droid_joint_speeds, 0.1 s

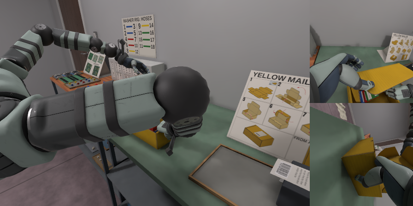R joints 109 41 33 99 -12 -18 -124, 521 -118 878, 41 23 -88, -10 97 21, 3, tips 11 32 103, 17 47 105, 4 48 105, -11 50 102. L joints 132 38 39 92 6 -24 18, 587 102 1106, -12 -86 -50, -95 -5 31, 52, tips 12 -6 105, 17 -71 105, 3 -70 105, -10 -71 102. Torso joints 728. Base. Camera 110 -563 1317, 57 71 -41, 76 -65 -6

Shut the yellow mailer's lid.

[0.05, 0.01, 0.00, 0.03, 0.02, 0.01, 0.02, 1.00, 0.000, 0.000, 0.000, 0.000, 0.000, 0.000, 0.000, 0.000, 0.000, 0.000, 0.000, 0.000, 0.04, -0.02, -0.02, 0.02, -0.02, 0.00, 0.05, 0.37, 0.000, 0.000, 0.000, 0.000, 0.000, 0.000, 0.000, 0.000, 0.000, 0.000, 0.000, 0.000, -0.013, 0.000, 0.000, 0.00]
